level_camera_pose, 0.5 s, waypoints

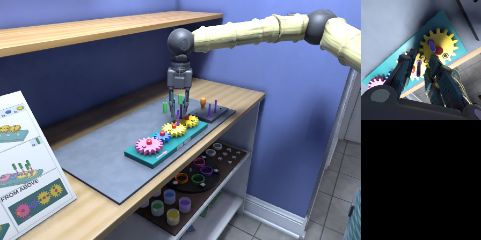R -5 389 847, -3 100 -4, 100 3 -3, 27. Base. Camera 491, 0 45 89, 100 0 0
R499597462497600496600503497027 B500500500

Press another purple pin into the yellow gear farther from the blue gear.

R503583466497600496600503497027
